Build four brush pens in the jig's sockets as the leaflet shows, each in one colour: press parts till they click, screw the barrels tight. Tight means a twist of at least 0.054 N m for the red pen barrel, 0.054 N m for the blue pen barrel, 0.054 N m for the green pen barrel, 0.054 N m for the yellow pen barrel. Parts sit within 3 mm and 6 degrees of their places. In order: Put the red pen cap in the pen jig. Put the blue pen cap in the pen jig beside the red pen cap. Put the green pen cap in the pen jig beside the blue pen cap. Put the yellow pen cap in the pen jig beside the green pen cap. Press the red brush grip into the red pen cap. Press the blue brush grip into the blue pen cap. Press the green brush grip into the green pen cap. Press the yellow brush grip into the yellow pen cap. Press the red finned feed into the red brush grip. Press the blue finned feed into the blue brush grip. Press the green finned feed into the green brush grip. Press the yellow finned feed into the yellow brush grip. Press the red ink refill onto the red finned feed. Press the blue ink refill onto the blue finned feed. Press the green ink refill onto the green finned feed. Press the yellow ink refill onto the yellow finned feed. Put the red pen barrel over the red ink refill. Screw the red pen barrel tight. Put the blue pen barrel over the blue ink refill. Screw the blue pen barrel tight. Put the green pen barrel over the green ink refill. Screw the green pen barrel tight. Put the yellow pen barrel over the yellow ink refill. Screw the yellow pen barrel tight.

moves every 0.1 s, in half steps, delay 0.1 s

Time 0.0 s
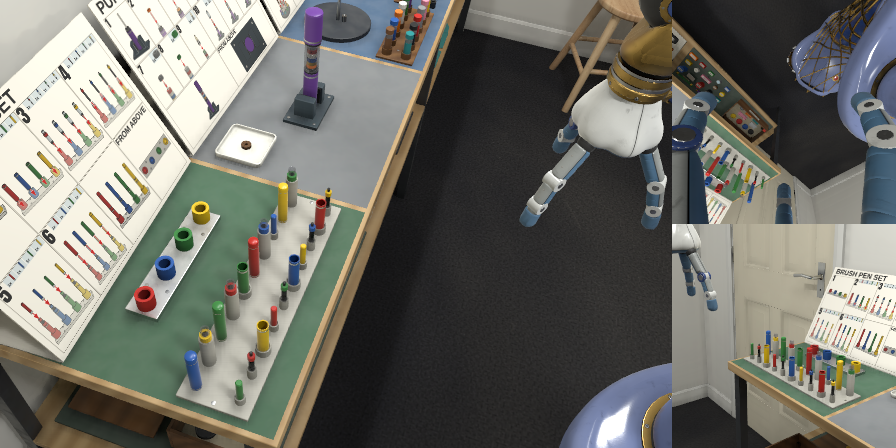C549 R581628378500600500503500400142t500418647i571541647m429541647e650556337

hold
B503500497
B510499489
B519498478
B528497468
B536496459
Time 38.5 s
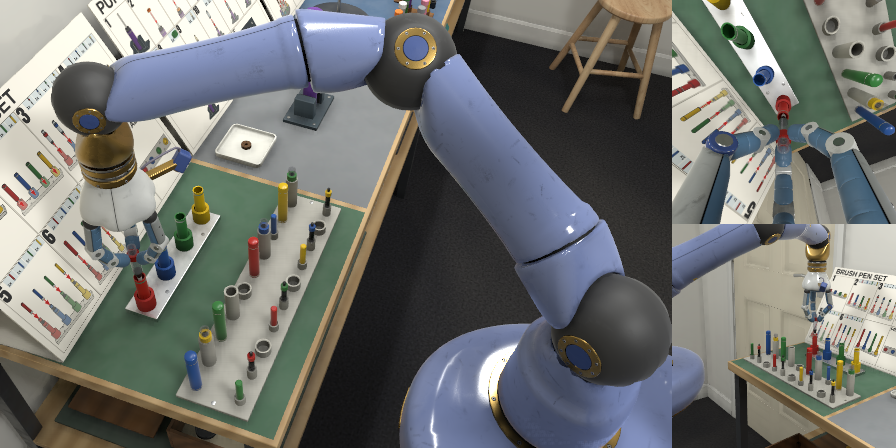C549 R445669379500600500520500402011t500486646i511506646m488506646e525595387

R502536501e498508503
R500532500
R501522498i491493494
R500512500
R502508501
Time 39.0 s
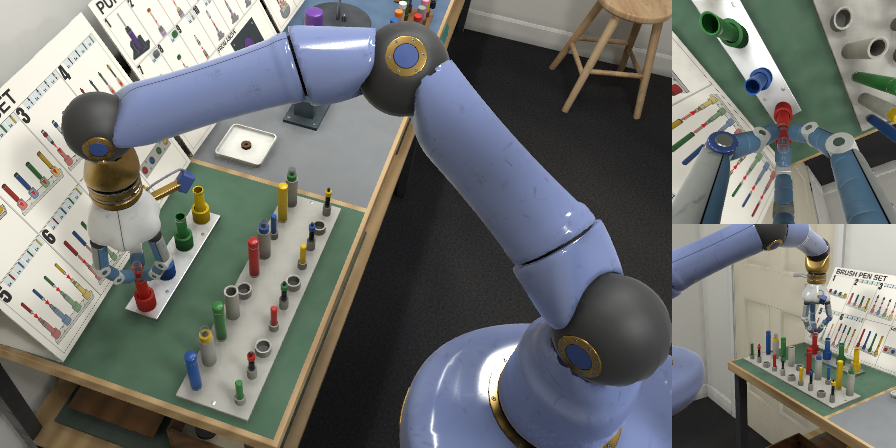C549 R445678379500600500520500402011t500486646i512506646m488506646e524597388

R500508500
R500508500
R501506498
hold
hold
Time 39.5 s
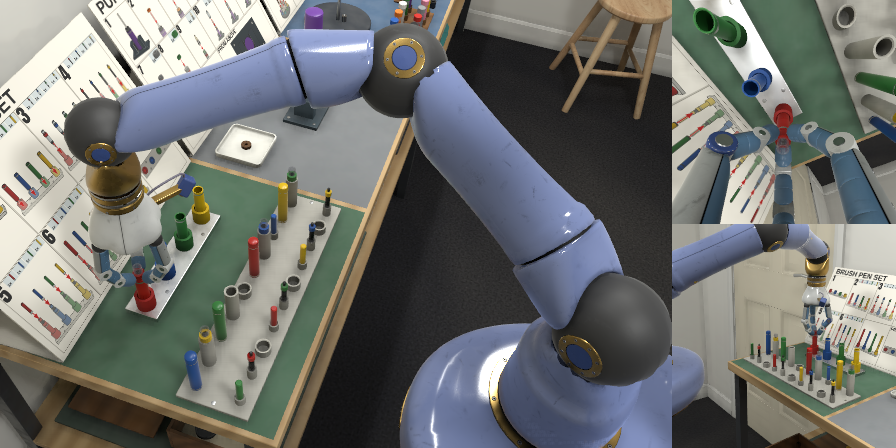C549 R445679379500600500520500402011t500486646i511505646m488506646e524598388

Ri492495496
hold
Rt500506497i494496497m508496496
Rt500502499i498498499m503499499
R502500501t500499500i501500500m499500500
Rt500499500i501501500m499501500
R500498500t500498500i502501500m499501500
R500496500t500498500i502501500m499501500
R500488500t500495500i505503500m495503500
R502466501t500496500m496504500
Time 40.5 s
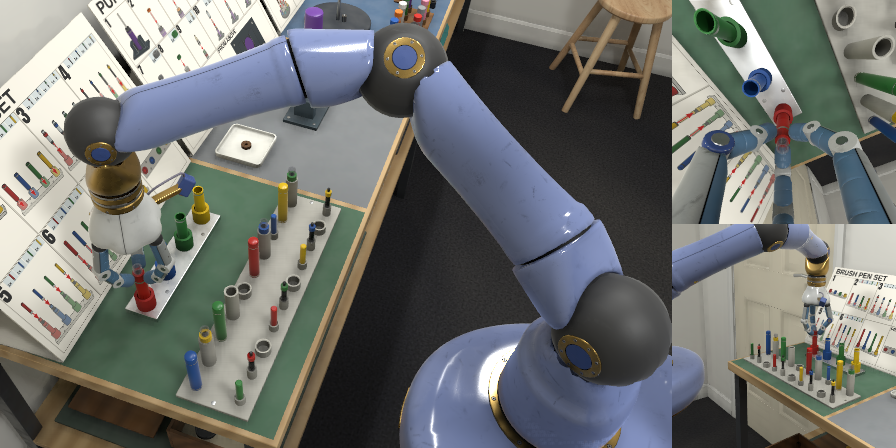C549 R445679379500600500520500402017t500482646i514507646m485507647e524598388

R506446505i504503500
R535448524i502502501
R566462545
R587480557
R591492558e583464529
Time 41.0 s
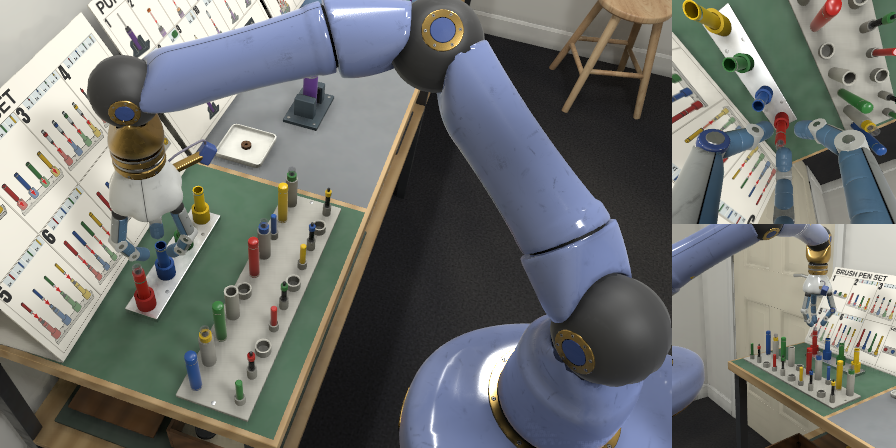C549 R454668385499600500520501402026t500479646i518510647m482510647e532591391

R590504557e582470527
R591508558e581476525
R590514560e578484523
R585522556
R566536542
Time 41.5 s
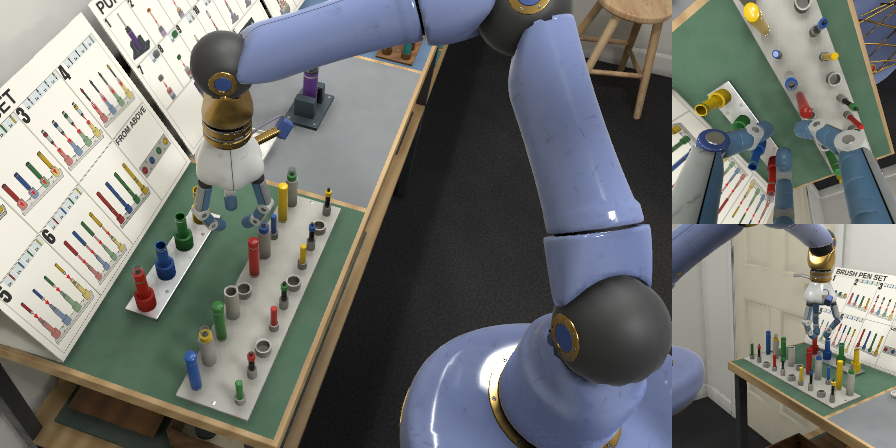C549 R476669399499600500520500402026t500479646i518511647m482511647e554584398

R544548528
R520552513
R506544505
R500524500
R500508500
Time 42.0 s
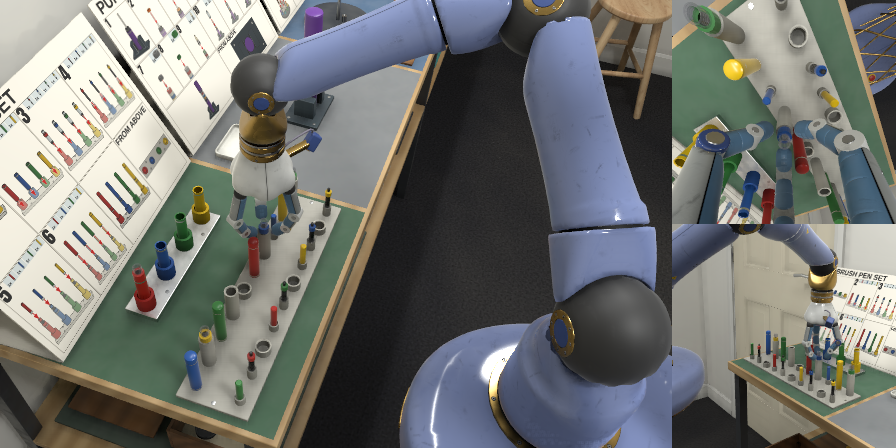C549 R486681406500600500520500402026t500479646i518511647m482511647e561587402

hold
hold
R501500498t500502501i497498500m503499500
R501502498t500504501i495497500m504497500
Rt500504500m504497500
Rt500506500i495497500m505497500
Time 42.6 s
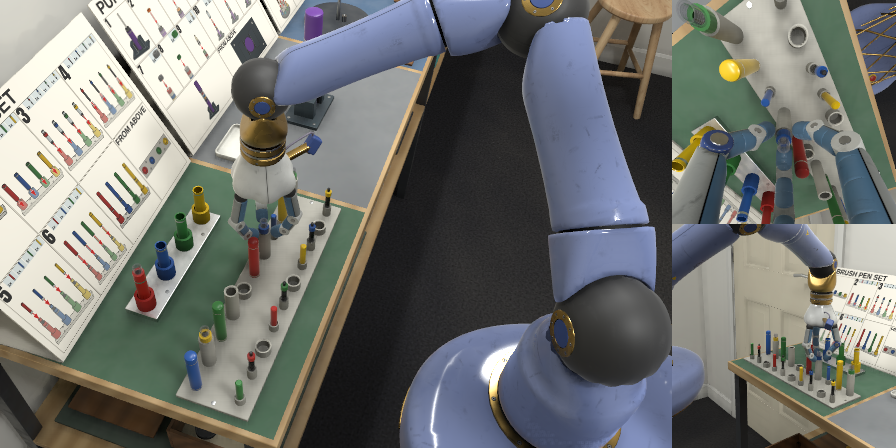C549 R486682405500600500520500402022t500481647i516509647m484510647e561587402

Rt500506500i495497500m505498500
R500496500t500505500i495497500m505498500
R500482500t500502499i497498498m503498498
R500462500t500505497i492496495m507496496
R502436501t500508495i488494492m511493493
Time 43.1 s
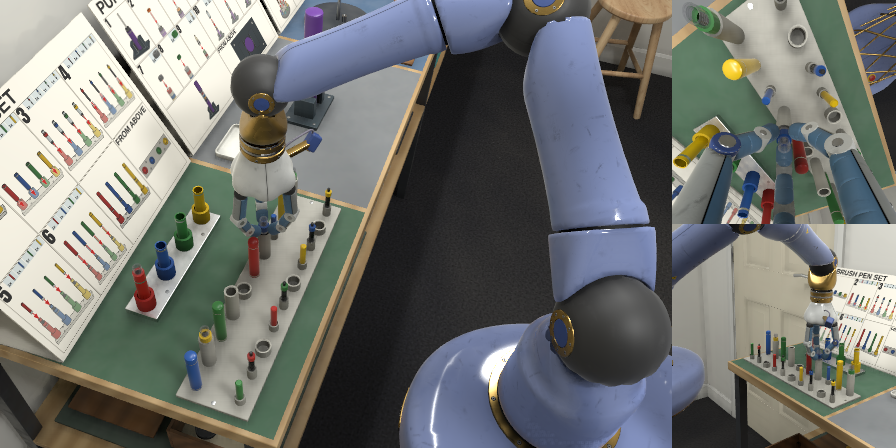C549 R486680405500600500520500402013t500485647i512507648m487507647e561587402

R496418499t500509495i488493493m511493493
R470422490i489494494
R442436481i490493495m512495494
R418456473e430504480
R409472472
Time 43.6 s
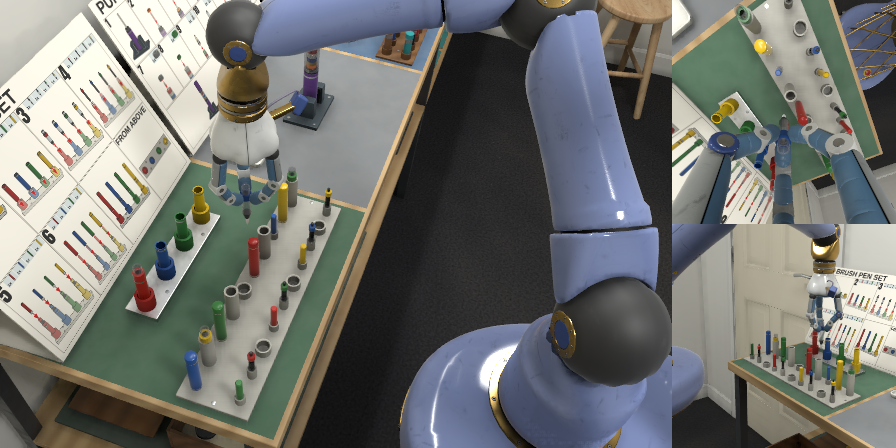C549 R478661403500600500520500402011t500486646i511507647m488506646e559582398

R404484468
R404494468
R414502471
R430510477
R454518485
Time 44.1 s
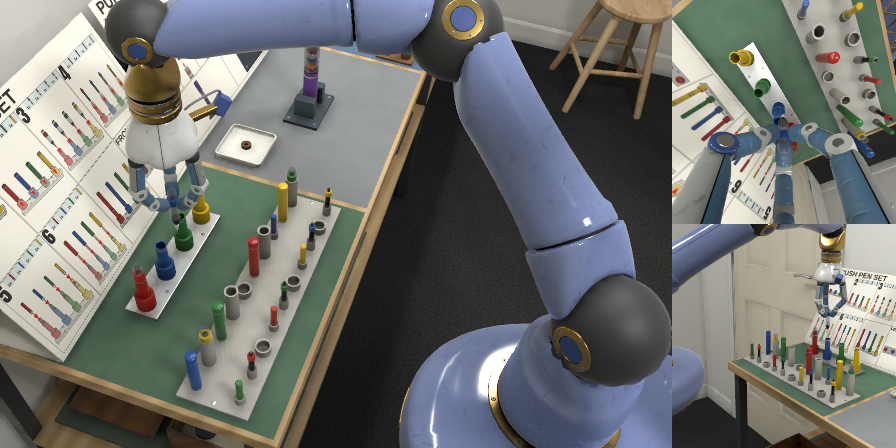C549 R455659395501600500520499402011t500487646i511507647m488506646e537589393

R474524491
R490516497
Ri490492493
R500500500
hold
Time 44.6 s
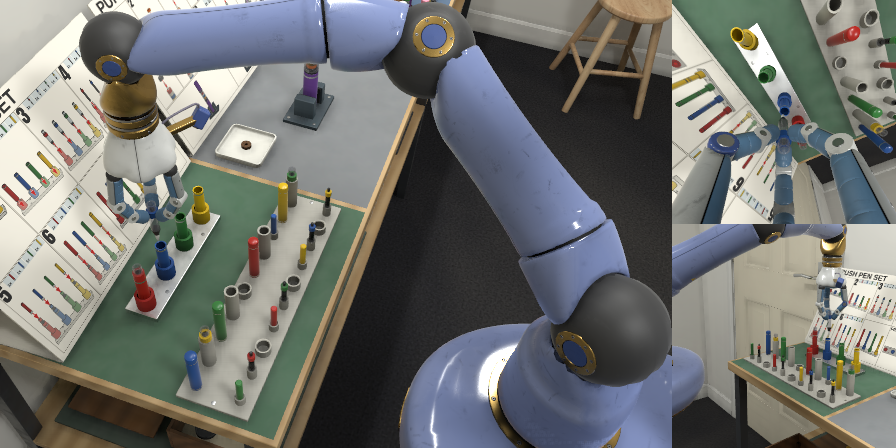C549 R449663393500600500520500402011t500486646i511507647m488506646e530593391

hold
R501502498
R504506495
R502514497
R503520500
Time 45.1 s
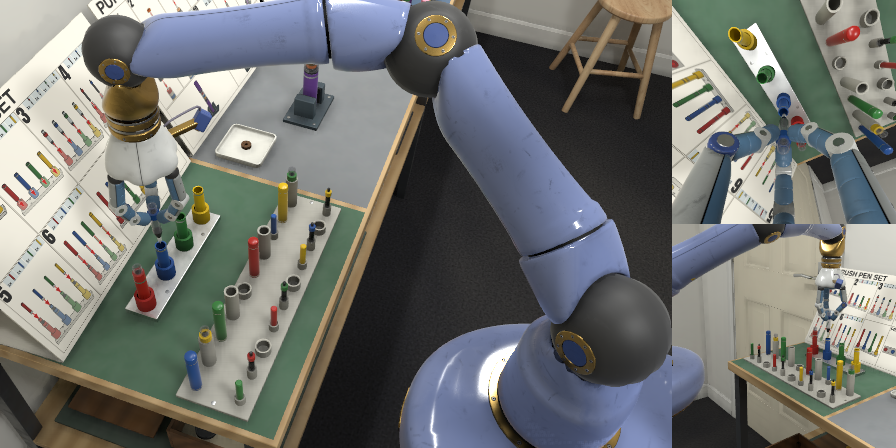C549 R450664393500600500520500402011t500486646i511506646m488506646e531593391

R502528501
R502534501
R502538501
R500538503
R500536503
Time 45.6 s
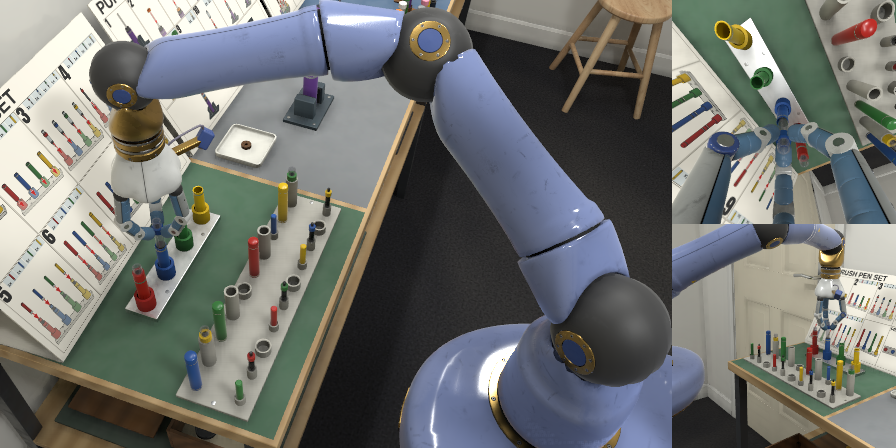C549 R450672393500600500520500402011t500486646i511506646m488506646e531596393

R500532500
R501524498
R501514498
R500508500t500507497i492494496m510496495
R500508500i492493495m511496494
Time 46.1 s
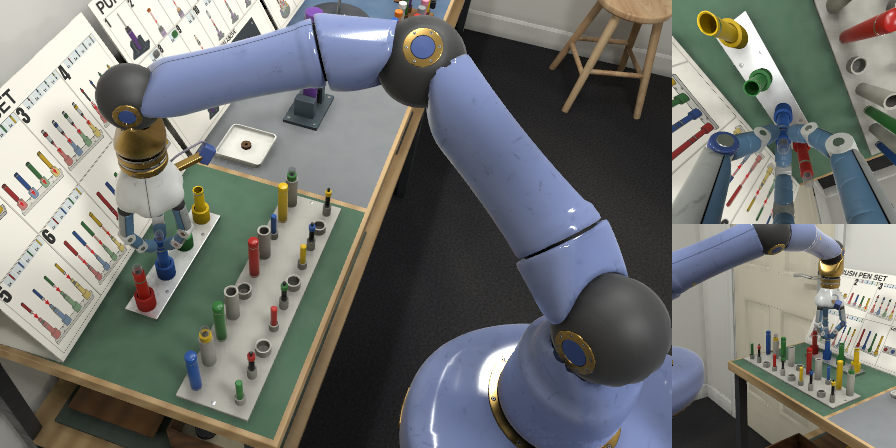C549 R450678393500600500520500402011t500486646i511506646m488506646e530599394

R502508501t500508496i491493495m512495494
R503508500t500506497i494495496m508497496
Rt500507497i493495496m509496496
Ri492494495m510496495
Rt500509496i491494495m512495494
hold
Rt500507497i494496497m509496496
R502502501t500502499i498498499m503499499
R502500501t500499500i501500500m499500500
Rt500498500i501500500m499501500
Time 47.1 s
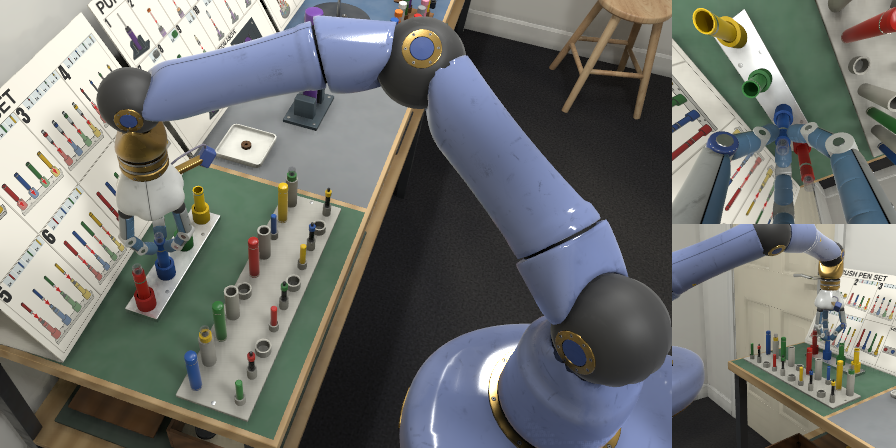C549 R450679393500600500520500402011t500486646i511506646m487506646e530599394

R500498500t500498500i502501500m499501500
R500494500t500498500i502501500m499501500
R500488500t500495500i505503500m496503500e502488494
R502466501i505503500
R508446506
R531446528
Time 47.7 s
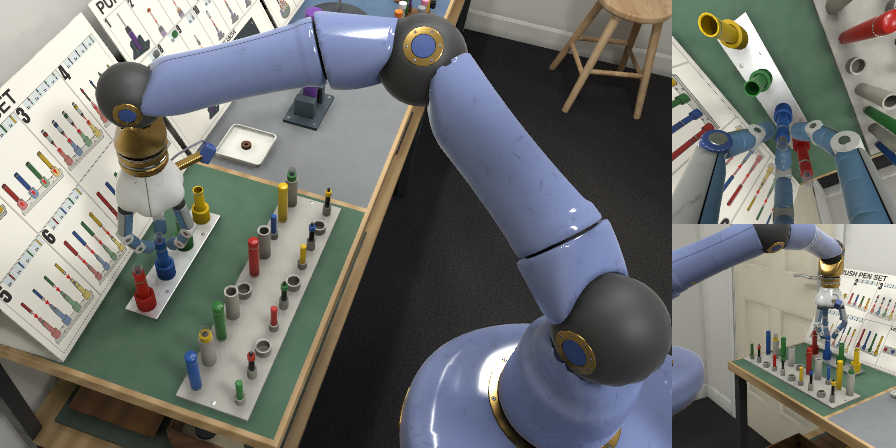C549 R450676394500600500520500402022t500480646i516509646m483509647e530597393

R559464554m499501500
R576480569i501501500
R581490573
R581498573
R581502573
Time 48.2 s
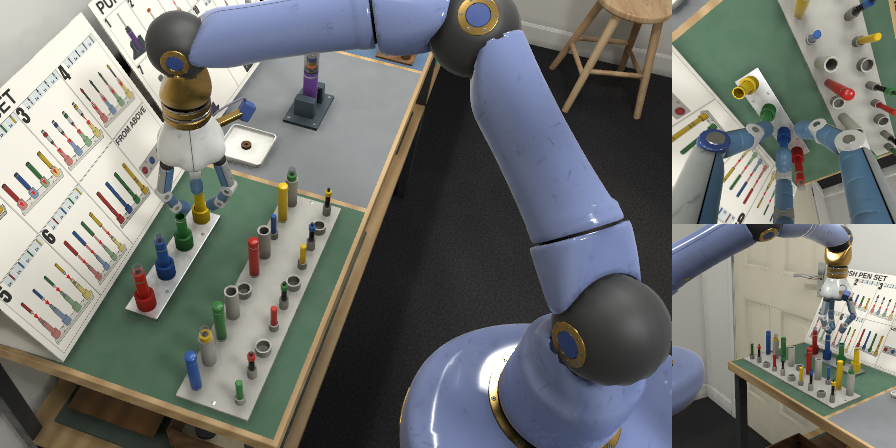C549 R463668405499600500520500402026t500479646i518510646m481510647e545591399

R582506574e566490519
R581510573e564492515
R579514571
R576520569
R562534554
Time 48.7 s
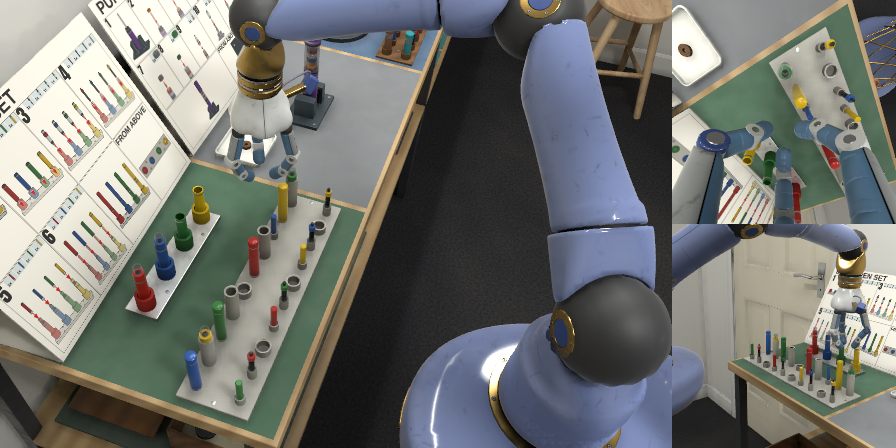C549 R486670426499600500520500402027t500479646i518511646m481510647e563589404

R542548537
R520550517
R506542505
R500524500
hold
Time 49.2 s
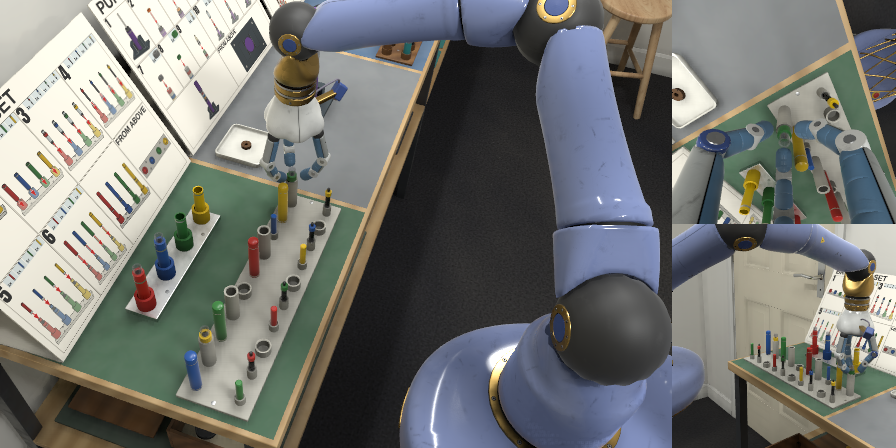C549 R495680434500600500520500402027t500479646i519511646m481510647e569594408

hold
hold
R500502500t500505500i497498500m505498500
R501504498
Rt500505500i497498500m505498500
Rt500505500i496498500m505497500
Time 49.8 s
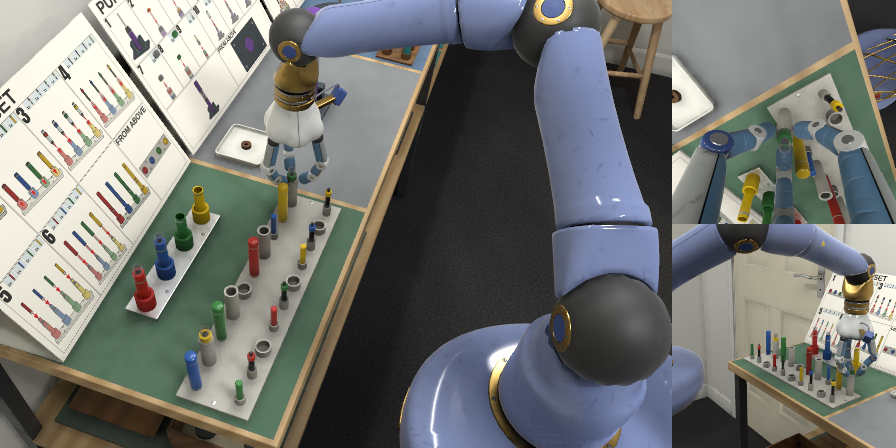C549 R495682434500600500520500402021t500482647i517509646m484509647e569594408

Rt500505500m504497500
R500496500t500503500i496498500m502498500
R500482500t500499499i496498500m500500499
R500462500t500501499i499500500m502498499
R500436500t500506498i497498498m507496497
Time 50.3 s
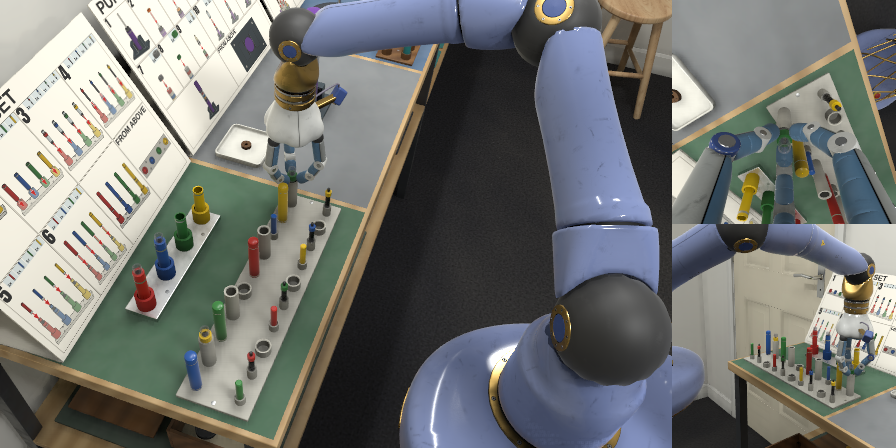C549 R495681434500600500520500402014t500485647i513507647m487508648e569594408

R495418496t500509497i494496496m511494495
R474422485i492495496m510494495
R448438469t500508496i491494495m510493494e458478479
R428460456t500509496i490494494m511493494
R418474449
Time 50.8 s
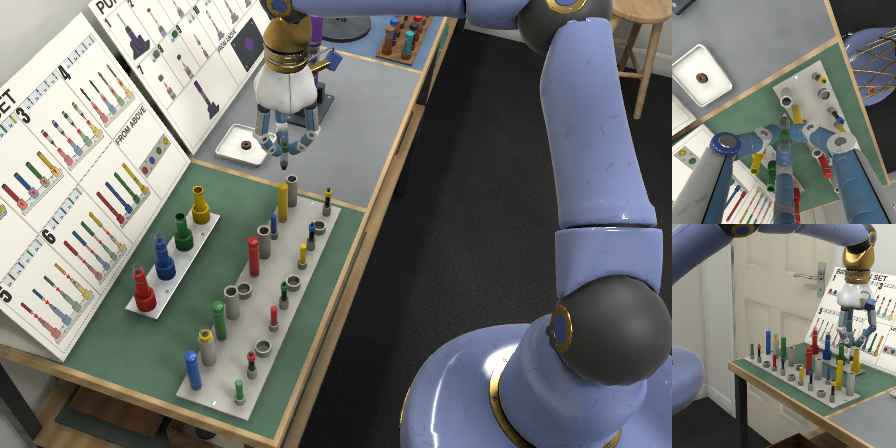C549 R490663431500600500520500402011t500487647i512507646m488507647e566587404

R415484447t500507497i492495496m510494495
R415488444t500506497i494496497m509495496
R415494444
R416498445m509495495
R426506452t500507497i493495496
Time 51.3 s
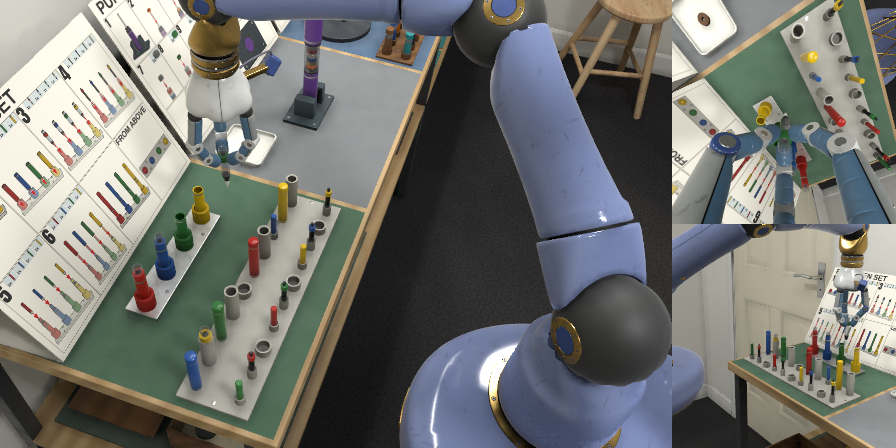C549 R468658417500600500520500402011t500487647i512507646m488507647e547589399

R439512462t500508496i492495495m511494494
R459518474t500507497i493495496m509494495
R478520486i494496497m509495496
R492514494
hold
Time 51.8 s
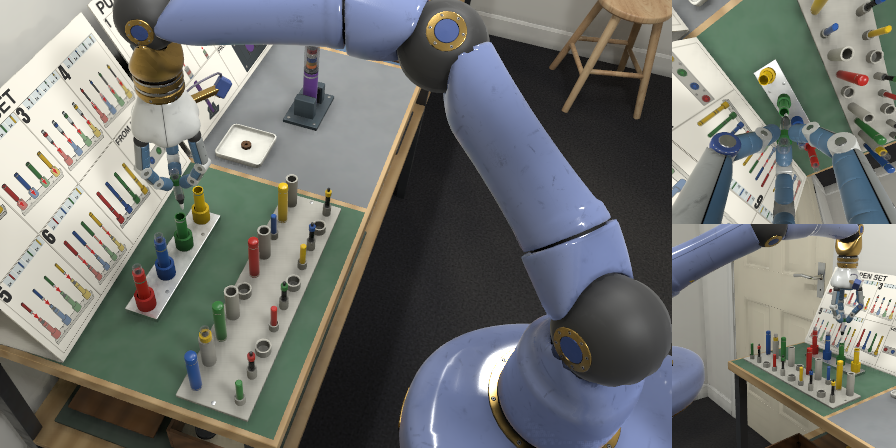C549 R455661408501600500520500402011t500487647i512507646m488507647e535595395

R500500500
hold
hold
R497502500
R496506499
R496514499
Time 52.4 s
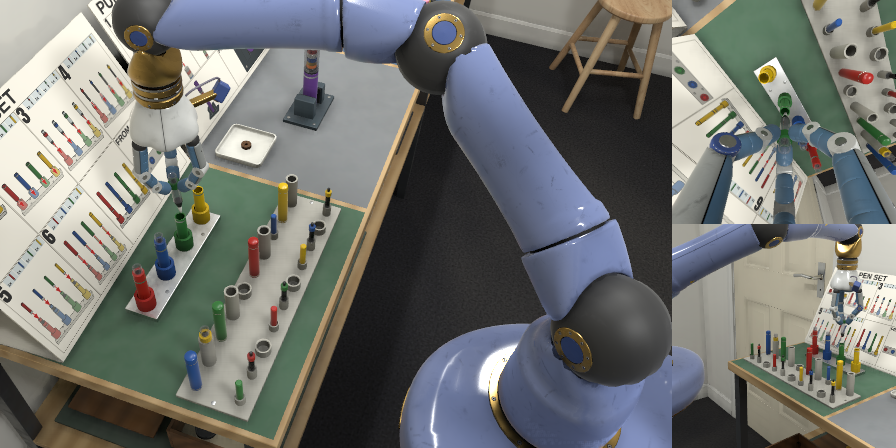C549 R454663408500600500520500402011t500487647i512507646m488507647e535595395

R498520499
R503528500
R504534501
R506536502
R504536501
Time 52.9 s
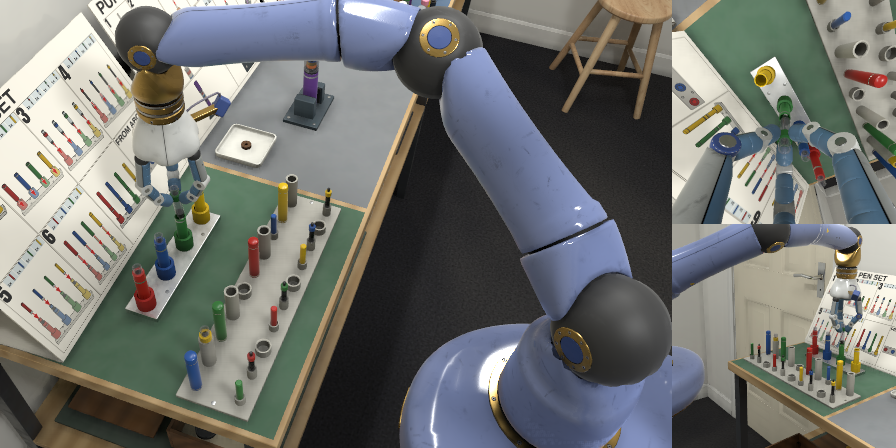C549 R454669408500600500520500402011t500487647i512507646m488507647e534597396

R503536500e500506503
R500534500
R500522500i493495496m509494494
R500514500i492494496m510493494
R501508498
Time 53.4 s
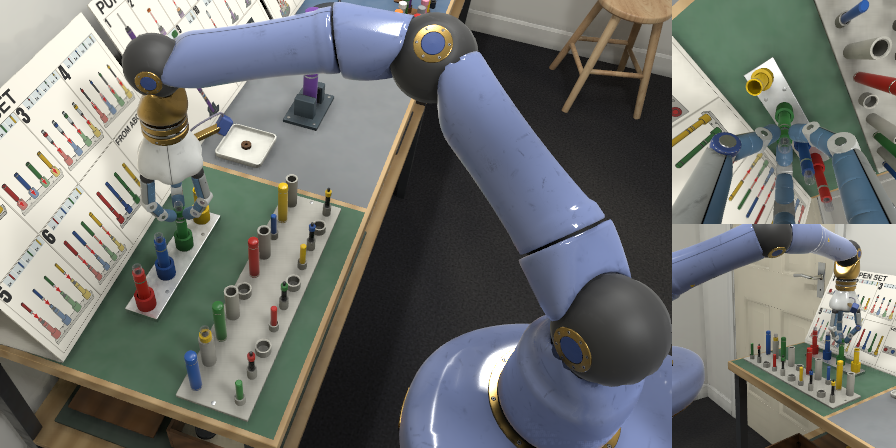C549 R454678408500600500520500402011t500487647i512507646m489507647e534600397

R501508498m509494495
R500506500
R500506500
R500506500t500508496i492495495m511494494
Rt500509495i491494494m512493493
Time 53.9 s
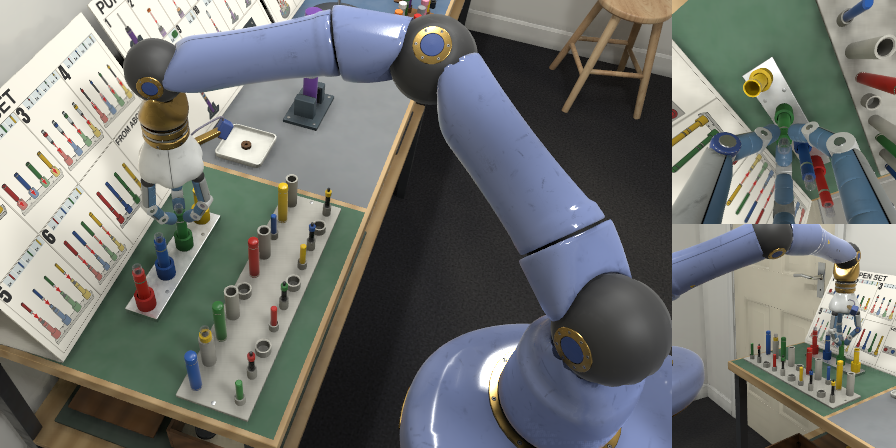C549 R454679408500600500520500402011t500487647i512507646m488507647e534601398

hold
Rt500509496i491494495
Rt500507497i493496496m509495495
R502502501t500502499i498499499m503498499
R502500501t500499500i501500500m499500500
R500498500i501500500m499501500
R500498500t500498500i502501500m499501500
R500494500t500498500i502501500m499501500
R500488500t500494500i505503500m495503500
R501464498
R503444490i503502501
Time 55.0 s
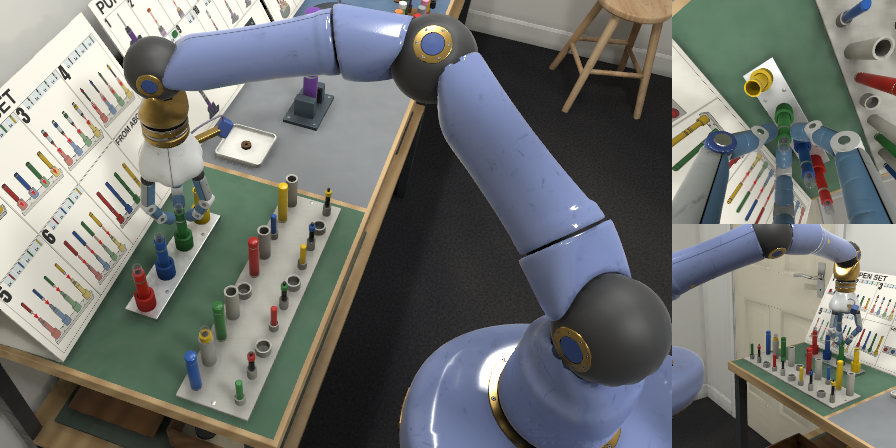C549 R455679408500600500520500402017t500484647i514508646m486508647e534600398

R514446455
R527464418
R532482397
R535494394
R534502391e514456475
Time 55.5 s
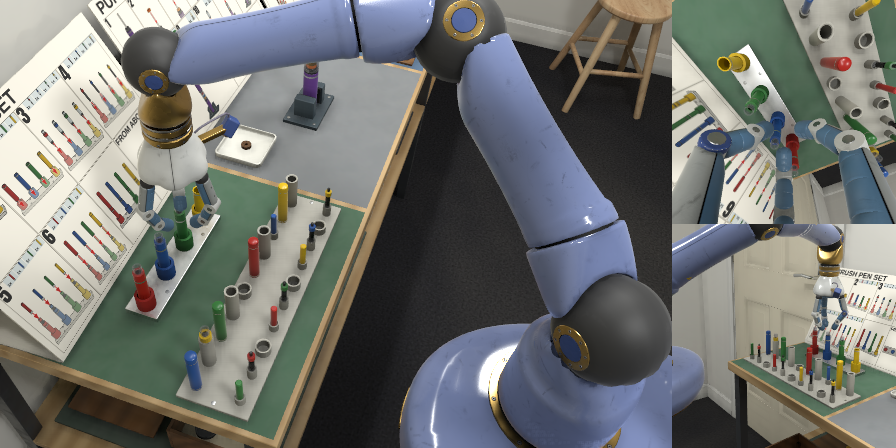C549 R459668394500600501520501402026t500479647i518510647m482510647e539590395

R534508391
R534514391
R533520395
R527536418
R520550443
